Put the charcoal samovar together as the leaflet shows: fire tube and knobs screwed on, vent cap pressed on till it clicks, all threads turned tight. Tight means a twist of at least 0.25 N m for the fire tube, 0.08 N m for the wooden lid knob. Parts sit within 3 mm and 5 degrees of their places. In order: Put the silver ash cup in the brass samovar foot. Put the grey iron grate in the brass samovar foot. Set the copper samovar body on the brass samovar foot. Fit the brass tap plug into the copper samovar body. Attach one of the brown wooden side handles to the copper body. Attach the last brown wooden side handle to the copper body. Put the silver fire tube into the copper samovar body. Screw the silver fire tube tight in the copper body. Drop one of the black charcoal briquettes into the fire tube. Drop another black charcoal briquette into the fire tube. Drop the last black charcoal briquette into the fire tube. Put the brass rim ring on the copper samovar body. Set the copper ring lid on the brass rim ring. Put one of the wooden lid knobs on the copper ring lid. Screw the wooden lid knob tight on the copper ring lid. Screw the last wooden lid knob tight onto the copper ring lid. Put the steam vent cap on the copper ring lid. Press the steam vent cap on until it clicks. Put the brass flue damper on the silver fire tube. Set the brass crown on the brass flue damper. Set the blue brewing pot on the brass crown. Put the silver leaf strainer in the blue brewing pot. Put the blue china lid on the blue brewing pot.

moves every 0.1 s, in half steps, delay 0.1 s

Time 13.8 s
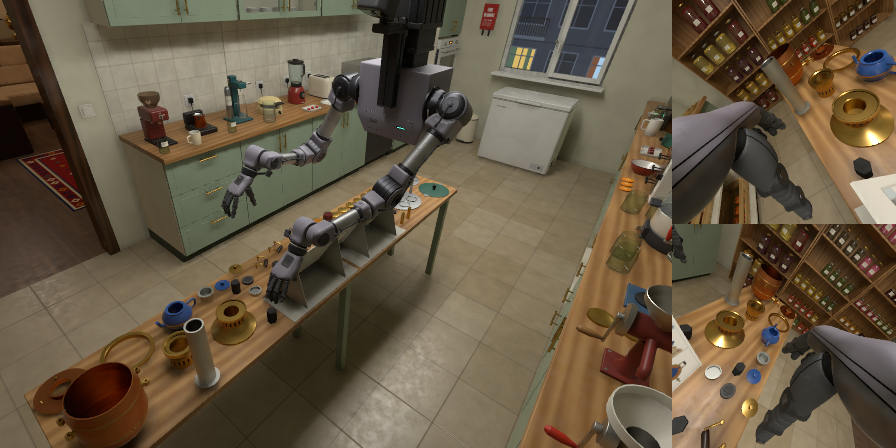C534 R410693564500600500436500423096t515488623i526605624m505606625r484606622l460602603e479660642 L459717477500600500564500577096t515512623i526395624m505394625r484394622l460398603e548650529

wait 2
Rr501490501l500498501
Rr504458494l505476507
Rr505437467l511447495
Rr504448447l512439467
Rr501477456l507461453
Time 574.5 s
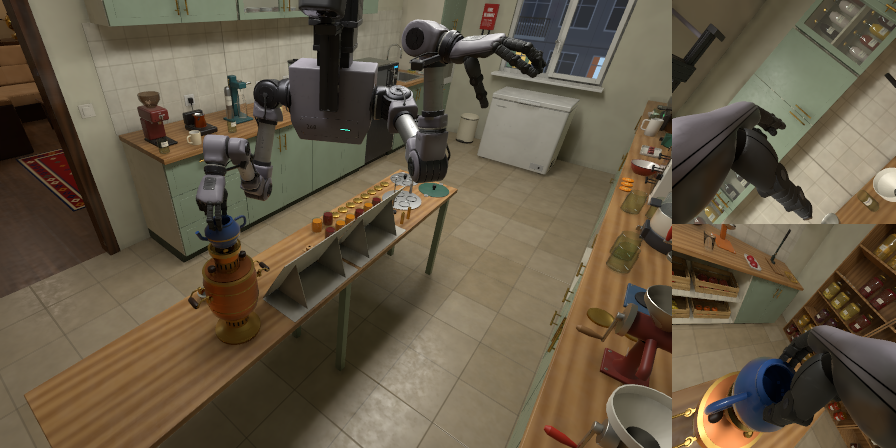C534 R413655485500600500497500400064t515506624i524585626m505585625r488542556l472540551e428666560 L584539438561569462458570558096t515512623i526395624m505394625r484394622l460398603e564601479

hold
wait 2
R500500500
R500506500
R500510500498498502500
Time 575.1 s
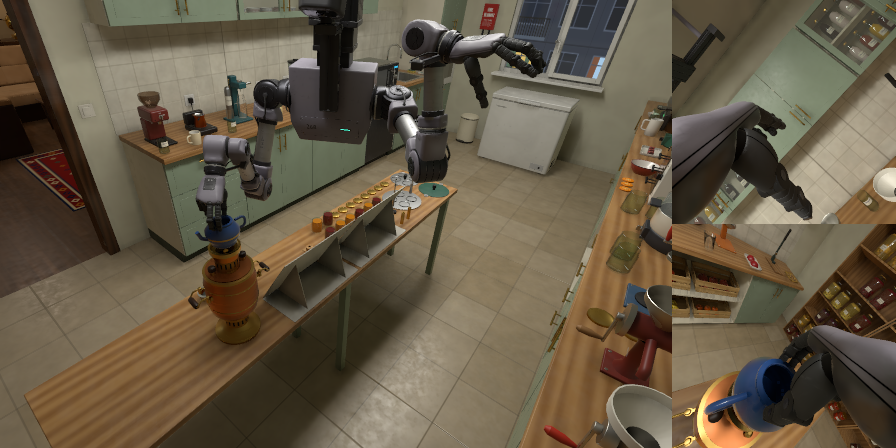C534 R413656485500600500497500400064t515506624i524585626m505585625r488542556l472540551e428666561 L584539438561569462458570558096t515512623i526395624m505394625r484394622l460398603e564601479

R498510500
R498508500498500502500
R498508500498500500500
R500510500
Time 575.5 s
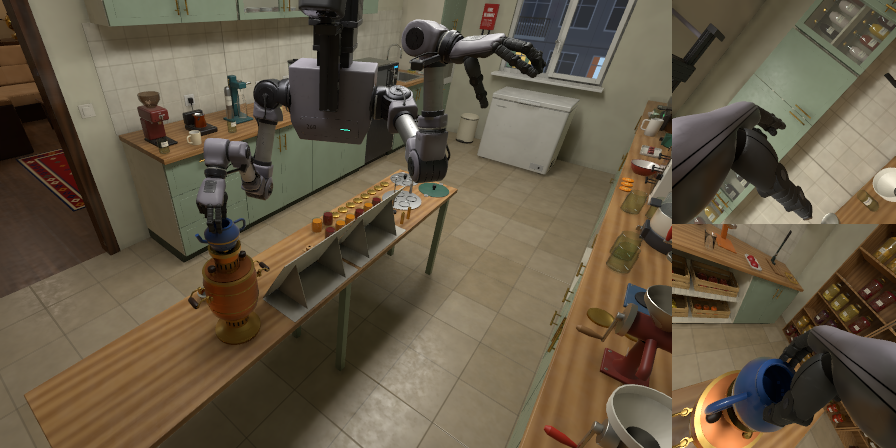C534 R413658485499600498498498400064t515506624i524585626m505585625r488542556l472540551e428667564 L584539438561569462458570558096t515512623i526395624m505394625r484394622l460398603e564601479

R500508500
R502508498
R502510498
R502508498
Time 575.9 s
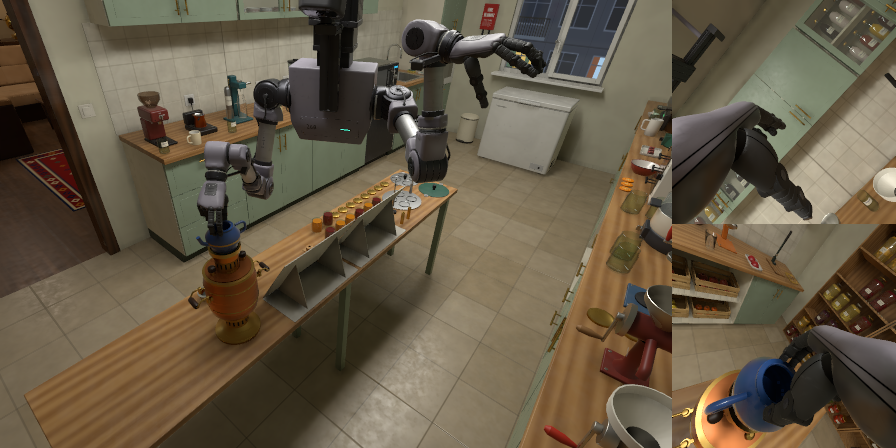C534 R413661485499600498498498400064t515506624i524585626m505585625r488542556l472540551e429667565 L584539438561569462458570558096t515512623i526395624m505394625r484394622l460398603e564601479

R502508498
R502510500
R500506500
R500498500
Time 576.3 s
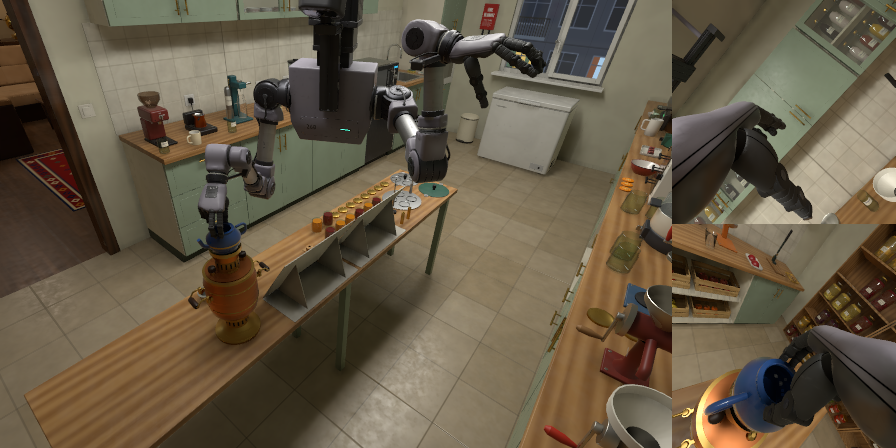C534 R413662484499600498498498400064t514506624i524585626m505585625r488542556l472540551e431668566 L584539438561569462458569558096t515512623i526395624m505394625r484394622l460398603e564601479

hold
R500498500
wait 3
R500500500t502519499i499491500m500491499
Rt500503500i500498500m500498500
Rt500499500i500501500m500501500
hold
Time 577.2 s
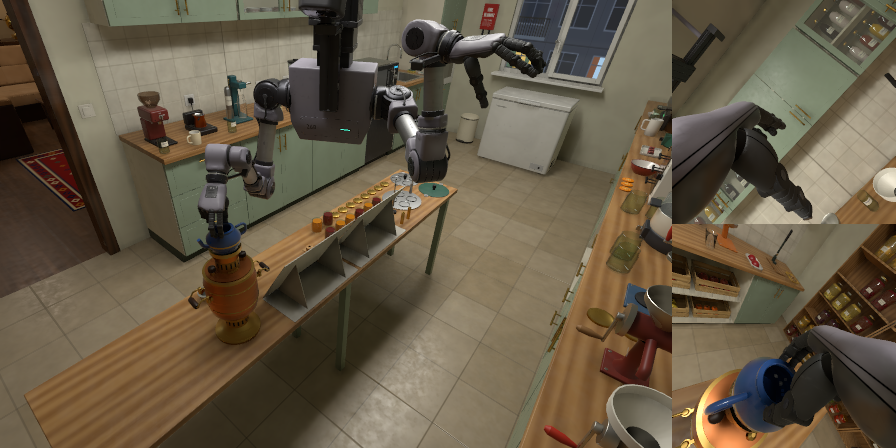C534 R413662484499600498498498400067t514505624i524586626m505586626r488542556l472540551e430668566 L584539438561569462458570558096t515512623i526395624m505394625r484394622l460398603e564601479

Rt501500500i500501500m500501500
Rt500499500i500501500m500501500
Rt500496500i500504500m500504500
Rt500493500i501508500m500508500r500499504l500499504
Rt500495500i501507500m500506500r500498506
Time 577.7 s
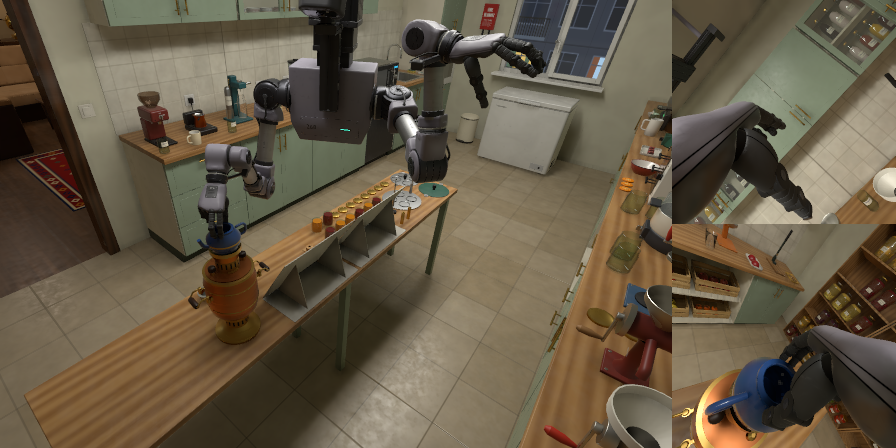C534 R413662484499600498498498400073t514502624i524589626m505589626r488542556l472540551e430668566 L584539438561569462458570558096t515512623i526395624m505394625r484394622l460398603e564601479

Rt501498500i500503500r500497507l500499505
Rt501501500r500499505l500499505
R500492500r500500504
R498484500t500501500l500499503
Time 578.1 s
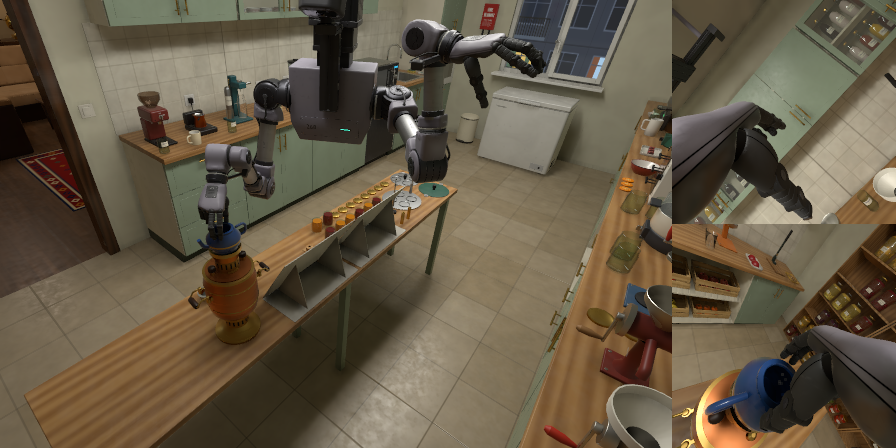C534 R413662484499600498498498400081t515499624i525594626m505594626r489540564l473538557e430668566 L584539438561569462458570558096t515512623i526395624m505394625r484394622l460398603e564601479

R493472495500498500500
R484462489500494498500t500499500i500501500m500501500r500500501
R465456478499486496500
R447456468499480492500
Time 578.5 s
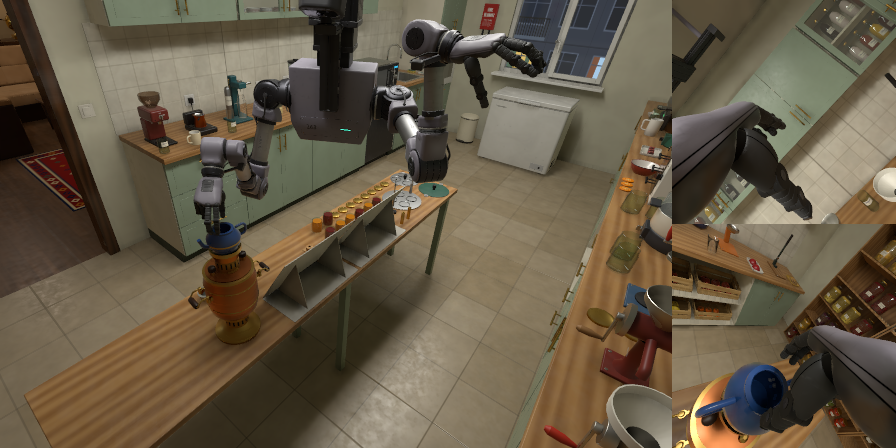C534 R410654482500600498503498400082t515498624i525595626m505595626r489540566l473538559e416663562 L584539438561569462458570558096t515512623i526395624m505394625r484394622l460398603e564601479

R432460460502474490500
R423466454502470488500
R423484462500474488500
R433508476499480492500
